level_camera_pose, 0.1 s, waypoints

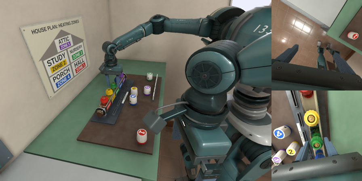R -130 416 707, 0 100 0, -99 0 15, 45. L 106 285 175, 0 100 0, -7 0 100, 110. Base. Camera 520, 0 54 84, 100 0 0
R468604427500600500401500515045 L527571294500600500493500600110 B500500500

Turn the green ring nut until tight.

R468604427500600500401500487045
